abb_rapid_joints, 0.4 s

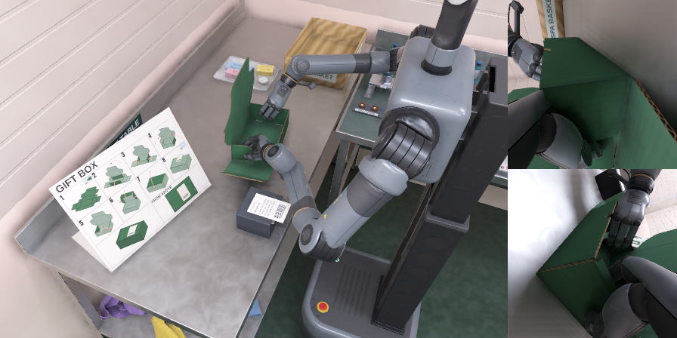R joints 5 50 -19 103 80 -53 -89, 538 -263 38, 49 2 -87, -2 100 1, 4, tips 16 42 119, 25 61 123, 6 63 122, -14 65 121. L joints 20 29 -65 95 -18 -27 -8, 535 -38 33, 80 5 -60, -6 100 1, 0, tips 16 -40 122, 24 -54 124, 6 -52 124, -13 -50 120. Torso joints 739. Base. Camera 127 924 1099, 25 -63 -74, -93 -37 0
T_ROB_R: MoveAbsJ [5.1,49.7,-18.6,102.8,79.9,-53.0,-88.8], vmax, fine, tool0;
T_ROB_R: g_MoveTo 3.6;
T_ROB_R: Set_thumb [16.1,42.0,118.9];
T_ROB_R: Set_index [24.8,60.9,122.9];
T_ROB_R: Set_middle [5.6,63.3,122.2];
T_ROB_R: Set_ring [-14.2,64.7,121.1];
T_ROB_L: MoveAbsJ [20.0,28.8,-64.6,94.5,-18.4,-27.3,-8.4], vmax, fine, tool0;
T_ROB_L: g_MoveTo 0.0;
T_ROB_L: Set_thumb [15.9,-40.1,122.4];
T_ROB_L: Set_index [24.2,-54.5,124.3];
T_ROB_L: Set_middle [5.6,-52.0,124.4];
T_ROB_L: Set_ring [-12.9,-50.5,120.2];
Set_torso [738.7];
Set_base [0.0,0.0,0.0];

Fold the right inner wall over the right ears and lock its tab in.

T_ROB_R: MoveAbsJ [6.6,48.9,-19.1,99.1,80.1,-52.9,-90.6], vmax, fine, tool0;
T_ROB_R: g_MoveTo 0.0;
T_ROB_R: Set_thumb [21.3,63.8,108.9];
T_ROB_R: Set_index [23.8,42.9,116.9];
T_ROB_R: Set_middle [5.6,57.0,120.6];
T_ROB_R: Set_ring [-14.2,59.3,119.2];
T_ROB_L: MoveAbsJ [19.5,28.0,-64.2,92.3,-20.0,-24.8,-8.5], vmax, fine, tool0;
T_ROB_L: Set_thumb [21.6,-73.6,104.1];
T_ROB_L: Set_index [22.1,-33.3,113.2];
T_ROB_L: Set_middle [5.6,-41.2,118.5];
T_ROB_L: Set_ring [-13.1,-48.4,119.0];
Set_torso [737.6];
